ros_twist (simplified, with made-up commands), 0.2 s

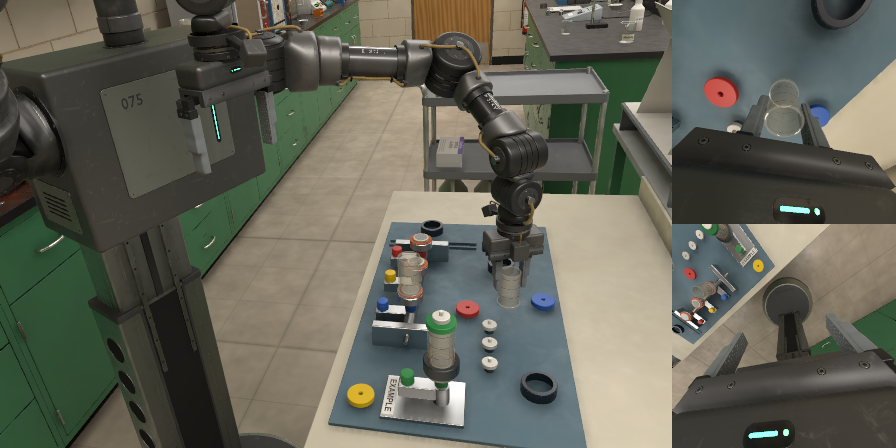R 315 -33 496, 0 0 -100, 0 -100 0, 110. L 508 463 62, 0 0 -100, 71 71 0, 43. Camera 873 -485 738, -58 67 -46, 78 62 -9

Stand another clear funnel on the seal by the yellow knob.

right_twist: {linear: {x: 0.000, y: 0.000, z: 0.000}, angular: {x: 0.00, y: 0.00, z: 0.00}}
right_gripper: {position: 0.110}
left_twist: {linear: {x: -0.004, y: -0.003, z: 0.034}, angular: {x: 0.00, y: 0.00, z: 0.00}}
left_gripper: {position: 0.032}
